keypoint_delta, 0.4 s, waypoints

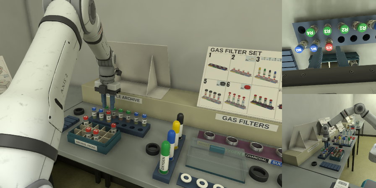R -144 380 786, 0 100 0, 91 0 -41, 32. Camera 486, 1 37 93, 100 -3 0

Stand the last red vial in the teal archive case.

R500526501500501501500501501
